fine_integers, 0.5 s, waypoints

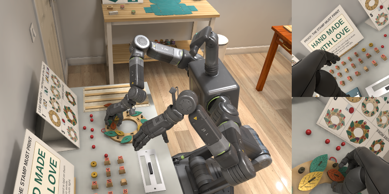R 543 5 858, 9 -2 -100, 98 -17 9, 23, tips 15 20 125, 15 74 126, 6 43 73, -9 40 66, -22 39 59. L 425 384 1109, 2 0 -100, -100 0 -2, 96, tips 15 12 123, 21 -106 124, 4 -106 125, -13 -107 122, -28 -104 102. Base. Camera 597 1098 1898, -16 -77 -62, -98 17 3
54317,547,85757,23496,19746,920,2306,1498,2042,12460,1511,7361,12587,617,4335,7279,-943,4027,6556,-2155,3926,5937,42497,38442,110852,-22112,22101,-299,9600,1508,1198,12309,2108,-10567,12423,399,-10621,12529,-1252,-10688,12155,-2813,-10439,10221,0,0,0

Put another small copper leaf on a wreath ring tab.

54426,-2711,88601,20633,23041,896,2292,1513,2085,12461,1507,7344,12584,617,4336,7452,-947,4026,6564,-2142,3931,5961,42474,38440,110868,-22113,22101,-314,9600,1508,1197,12309,2108,-10567,12423,399,-10621,12529,-1252,-10688,12155,-2813,-10439,10221,2,-17,-1
